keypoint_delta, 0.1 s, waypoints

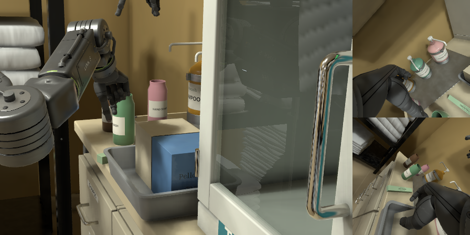R -136 281 1077, 17 98 0, 11 -1 99, 27, tips 13 12 105, 13 67 106, 5 37 62, -9 34 55, -18 33 50. L -95 77 1297, 0 100 0, -93 0 -36, 81, tips 13 10 103, 18 -89 104, 3 -89 105, -11 -90 102, -24 -88 86. Camera 433, 0 26 97, 100 -2 0

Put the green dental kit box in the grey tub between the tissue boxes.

R467583567537496552483494530t500500500i500500500m500500498r500500500l500500500 L500500500501500500501500500
